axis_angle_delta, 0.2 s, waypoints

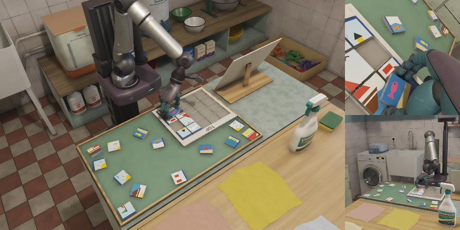R 414 49 41, 1 -3 -100, 26 -96 3, 57, tips 15 11 124, 23 83 125, 6 83 125, -10 40 66, -21 39 59. Base. Camera 1216 -446 950, -60 37 -70, 57 82 -5

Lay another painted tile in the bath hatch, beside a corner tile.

position: -0.1 0.0 0.0; gripper: 5.0; thumb: 0.0 0.7 0.0; index: 0.0 -0.6 0.0; middle: 0.0 -0.6 0.0; ring: 0.0 0.0 0.0; little: 0.0 0.0 0.0
base: 0.0 0.0 0.0
